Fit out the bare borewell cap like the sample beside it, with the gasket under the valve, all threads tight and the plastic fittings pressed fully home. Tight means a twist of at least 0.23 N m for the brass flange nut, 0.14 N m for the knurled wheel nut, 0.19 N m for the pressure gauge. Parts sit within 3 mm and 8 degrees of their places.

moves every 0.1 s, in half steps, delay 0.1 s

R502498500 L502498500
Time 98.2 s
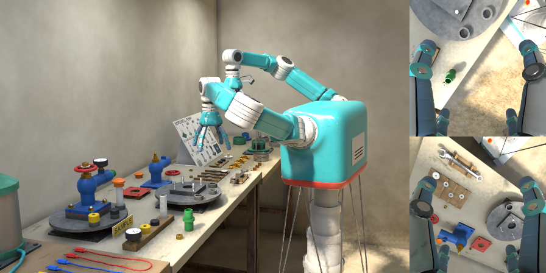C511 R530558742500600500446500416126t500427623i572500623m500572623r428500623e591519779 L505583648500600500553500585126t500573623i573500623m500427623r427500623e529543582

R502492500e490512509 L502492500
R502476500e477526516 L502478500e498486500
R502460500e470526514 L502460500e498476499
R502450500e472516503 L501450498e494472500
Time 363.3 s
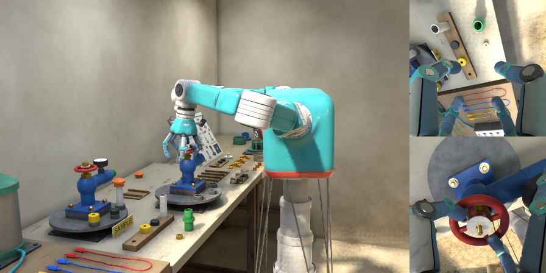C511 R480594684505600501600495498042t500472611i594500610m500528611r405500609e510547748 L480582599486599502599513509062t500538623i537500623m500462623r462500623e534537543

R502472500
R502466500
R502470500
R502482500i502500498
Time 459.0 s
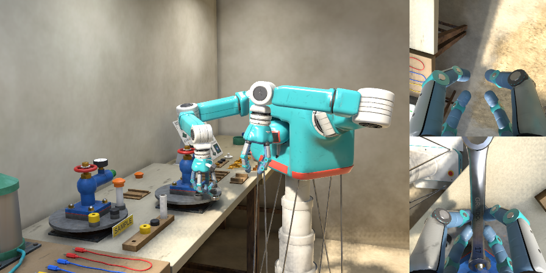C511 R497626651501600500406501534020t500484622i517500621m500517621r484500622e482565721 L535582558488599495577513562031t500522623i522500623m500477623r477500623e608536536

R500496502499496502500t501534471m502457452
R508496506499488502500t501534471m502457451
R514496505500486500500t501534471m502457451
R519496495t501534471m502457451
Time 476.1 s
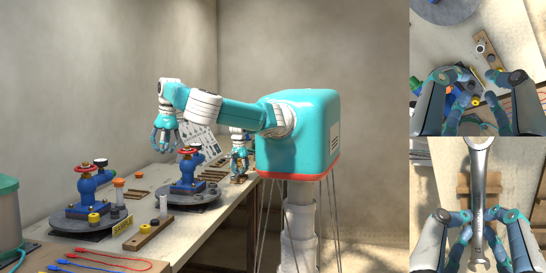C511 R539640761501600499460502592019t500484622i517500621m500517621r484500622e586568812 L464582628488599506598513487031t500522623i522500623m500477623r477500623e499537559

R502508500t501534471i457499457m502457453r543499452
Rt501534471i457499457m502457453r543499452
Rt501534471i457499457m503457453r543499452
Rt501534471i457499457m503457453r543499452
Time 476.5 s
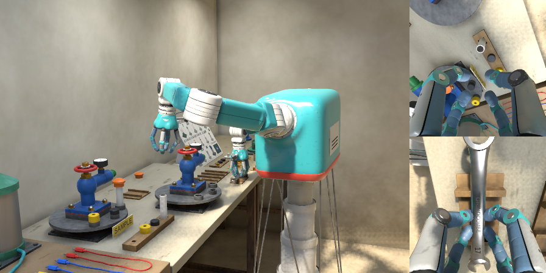C511 R539643761501600499460502592019t500484622i517500622m500517621r484500622e586569812 L464582628488599506598513487031t500522623i522500623m500477623r477500623e498537559

Rt501534471i457499457m503457453r543499452
Rt501523485i468499478m502467476r533499475
Rt500504498i493500497m501493497r507500497
Rt500499500i501500500m500501500r499500500
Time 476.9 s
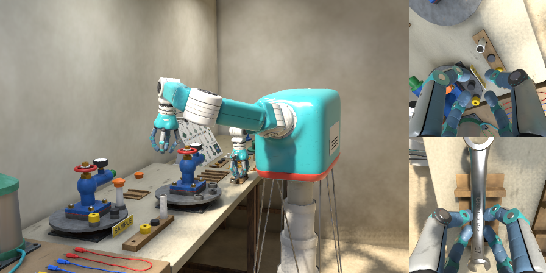C511 R539643761501600499460502592020t500484622i517500622m500517622r484500622e586569812 L464582628488599506598513487031t500522623i522500623m500477623r477500623e498537559

Rt500498500i502500500m500501500r498500500
Rt500497499i502500499m500502499r498500499
Rt500494500i505500500m500505500r494500500
Rt500489500i510500500m500510500r489500500
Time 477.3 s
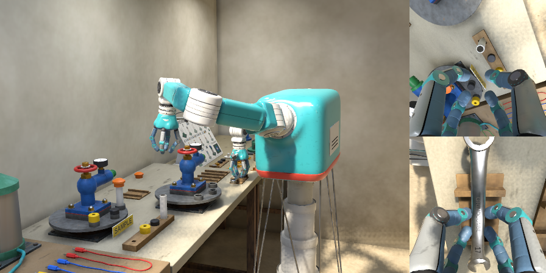C511 R539643761501600499460502592027t500481622i521500623m500520622r480500623e586569812 L464582628488599506598513487031t500522623i522500623m500477623r477500623e498537559

Rt500489501i511500501m500511501r488500501
Rt500494501i506500501m500507501r493500501
Rm500502500r498500500
Rt500501500
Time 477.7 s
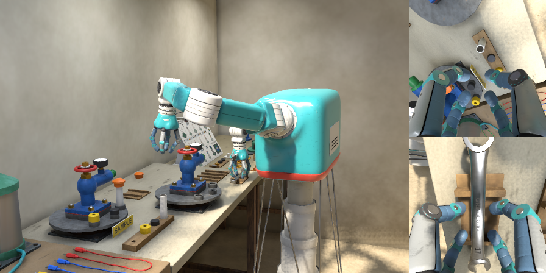C511 R539643761501600499460502592047t500470623i530500623m500530623r469500623e586569812 L464582628488599506598513487031t500522623i522500623m500477623r477500623e498537559

Rm500499500
hold
hold
R500492500
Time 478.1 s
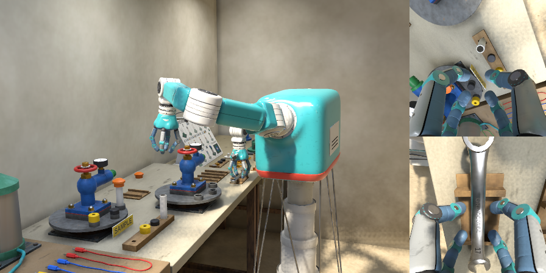C511 R539643761501600499460502592046t500470623i530500623m500530623r470500623e586569812 L464582628488599506598513487031t500522623i522500623m500477623r477500623e498537559

R500476500
R502462500
R501458498
R501466498
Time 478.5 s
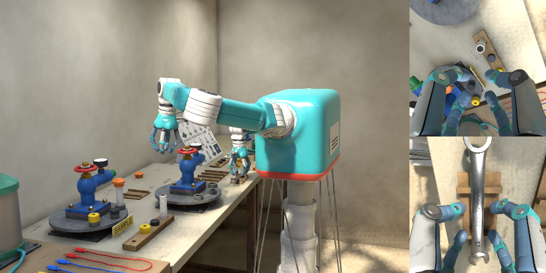C511 R539639761501600499460502592046t500470623i530500623m500530623r470500623e586567813 L464582628488599506598513487031t500522623i522500623m500477623r477500623e498537559

R500480500
hold
hold
R506476515500500502500 L494518485t500503500i503500500m500498500r498500500
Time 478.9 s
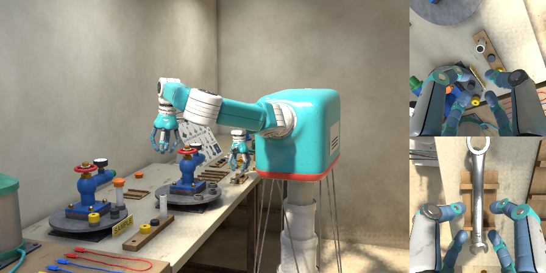C511 R539634761501600499460502592046t500470623i530500623m500530623r470500623e586565813 L464582628488599506598513487031t500522623i522500623m500477623r477500623e498537559

R508450533501500504500 L486542470500500498500t500511500i511500500m500489500r489500500
R511426551503500505500e550436518 L481564455499498496500t500513500i513500500m500487500r487500500
R512410565504500507500 L474578445497498495500
R514400571504500507500 L468588440496498493500
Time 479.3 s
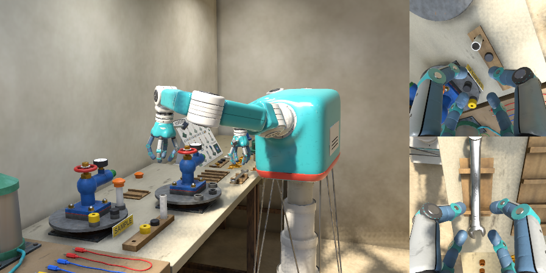C511 R541625767499600500460500592046t500470623i530500623m500530623r470500623e593557816 L461590623490599505599511488047t500531623i530500623m500470623r470500623e501538557

R516398570504500507500 L468592440496498493500
R514398571504500507500 L468592440496498493500
R514400573506500507500 L470592439496500493500
R514402571506500507500 L471590443496498493500
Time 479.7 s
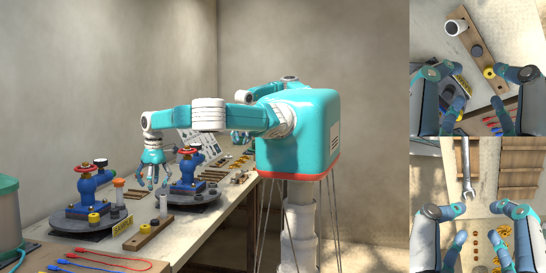C511 R543604783493600502460495592046t500470623i530500623m500530623r470500623e609542817 L454610610495600502599505489058t500535623i536500623m500464623r464500623e502542554

R513406567504500507500 L473586449497498495500
R511424553 L480572462
R509446537503500503500 L490550476500500500500
R505470519 L495524489500500500500
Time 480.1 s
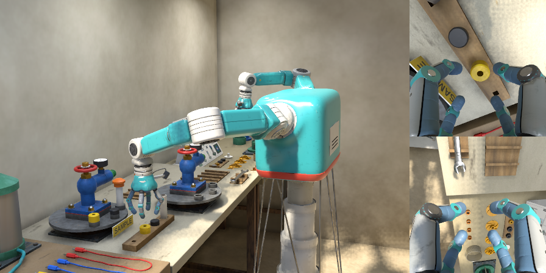C511 R546585797488599505461491591046t500470623i530500623m500530623r470500623e621534815 L449629599500600500599500490058t500535623i536500623m500464623r464500623e500550555

L499506496
R500498502
hold
hold
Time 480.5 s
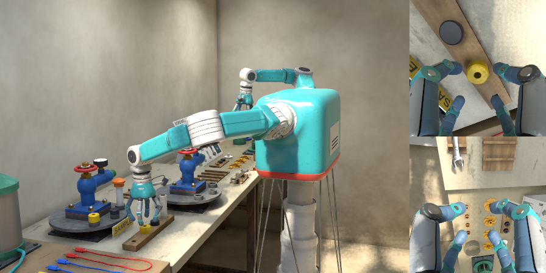C511 R546581799487599506461489591046t500470623i530500623m500530623r470500623e623533814 L448632597500600500599500490058t500535623i536500623m500464623r464500623e500551555

hold
L500496502
hold
hold
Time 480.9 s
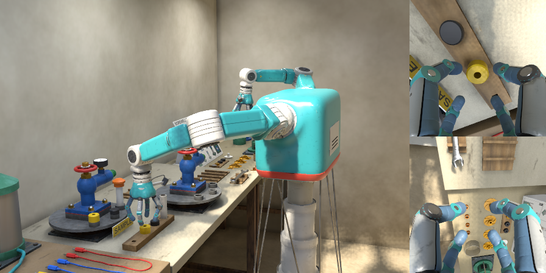C511 R546581799487599506461489591046t500470623i530500623m500530623r470500623e623533814 L448632597500600500599500490058t500535623i536500623m500464623r464500623e500551555

hold
L502522501
L503544503
L502544501
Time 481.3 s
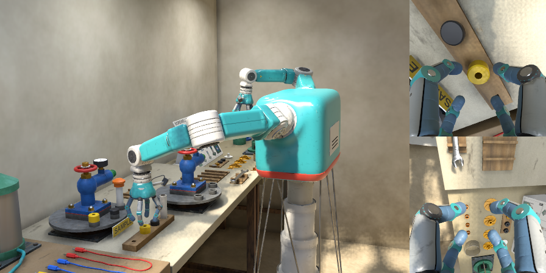C511 R546581799487599506461489591046t500470623i530500623m500530623r470500623e623533814 L448636598500600500599500490058t500535623i536500623m500464623r464500623e499554556

L502528500
L502512500
hold
hold
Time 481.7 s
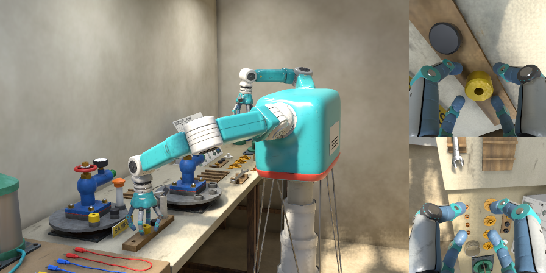C511 R546581799487599506461489591046t500470623i530500623m500530623r470500623e623533814 L448641598500600500599500490058t500535623i536500623m500464623r464500623e498556556

hold
L501498498t500492500i491500500m500509500r508500500
L503498495t500488500i488500500m500512500r512500500
Lt500488500i487500500m500512500r512500500
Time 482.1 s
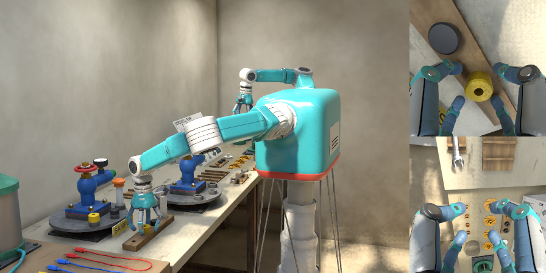C511 R546581799487599506461489591046t500470623i530500623m500530623r470500623e623533814 L448641598500600500599500490051t500532623i533500624m500467623r467500623e499556556

Lt500488500i488500500m500513500r512500500
Lt500496499i494500498m500506498r506500498
Lt500489495i482500492m500518492r517500493
Lt500481489i472500483m500528483r527500484
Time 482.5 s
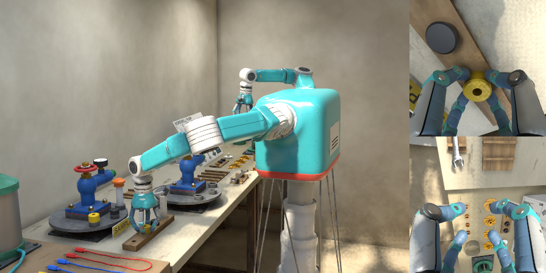C511 R546581799487599506461489591046t500470623i530500623m500530623r470500623e623533814 L449641597500600500599500490032t500522624i523500624m500477624r477500623e499556556

Lr525500485
Lm500526485r524500486
Lr524500487
Li474500485
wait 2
